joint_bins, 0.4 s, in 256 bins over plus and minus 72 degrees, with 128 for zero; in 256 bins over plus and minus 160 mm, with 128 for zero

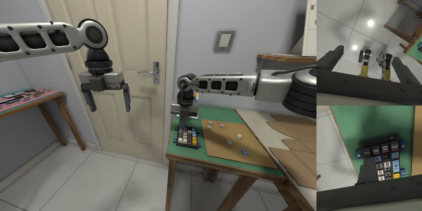R joints 106 22 -110 75 -72 80 63, 524 -113 31, 0 0 -100, -24 -97 0, 0. L joints 121 37 -101 92 115 -97 54, 446 164 173, 0 0 -100, 0 -100 0, 110. Torso joints 261. Base. Camera 129 0 356, 88 0 -48, 0 -100 0

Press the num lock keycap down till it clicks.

128 128 128 128 128 128 128 1 128 128 128 128 128 128 128 255 128 128 128 128
